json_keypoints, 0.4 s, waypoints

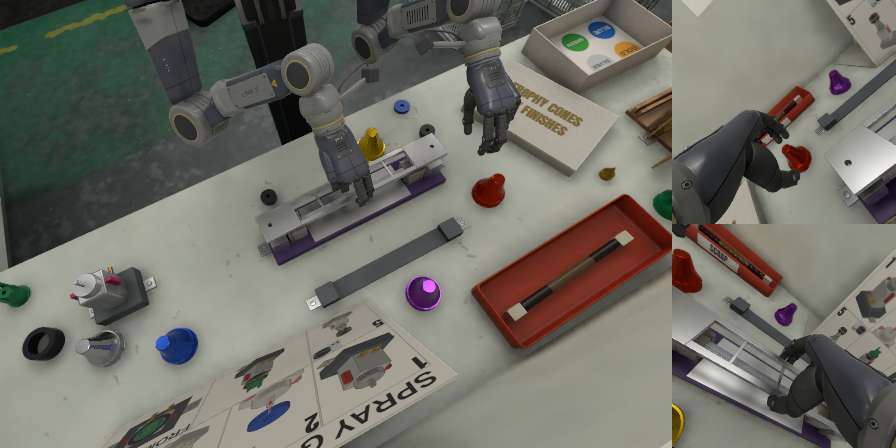R 453 45 96, 2 2 -100, 98 17 2, 56, tips 15 11 124, 24 82 126, 6 82 125, -11 43 56, -22 42 51. L 457 301 136, 26 0 -97, -97 0 -26, 50, tips 15 -14 124, 23 -79 125, 7 -79 125, -10 -40 66, -21 -39 60. Base. Camera 785 -64 697, -40 7 -92, 30 95 -5
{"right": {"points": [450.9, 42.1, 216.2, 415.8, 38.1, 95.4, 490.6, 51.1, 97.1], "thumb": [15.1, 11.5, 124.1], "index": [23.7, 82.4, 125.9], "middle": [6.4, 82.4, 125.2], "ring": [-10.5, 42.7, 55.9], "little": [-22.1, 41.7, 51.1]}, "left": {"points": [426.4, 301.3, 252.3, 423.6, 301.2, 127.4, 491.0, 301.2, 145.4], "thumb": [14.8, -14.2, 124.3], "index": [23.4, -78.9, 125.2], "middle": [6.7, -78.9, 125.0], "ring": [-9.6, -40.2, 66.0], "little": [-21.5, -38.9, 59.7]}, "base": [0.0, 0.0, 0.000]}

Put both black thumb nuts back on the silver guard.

{"right": {"points": [449.8, 41.9, 213.4, 422.2, 39.1, 92.7, 482.6, 49.7, 94.2], "thumb": [16.7, 26.7, 122.4], "index": [23.5, 76.4, 124.7], "middle": [6.3, 75.4, 123.9], "ring": [-10.7, 42.8, 55.6], "little": [-21.6, 41.8, 51.2]}, "left": {"points": [426.1, 301.3, 252.5, 423.4, 301.1, 127.5, 490.7, 301.2, 145.5], "thumb": [14.9, -14.3, 124.4], "index": [23.4, -79.0, 125.1], "middle": [7.3, -79.5, 125.8], "ring": [-9.7, -40.2, 65.5], "little": [-21.3, -38.9, 60.1]}}
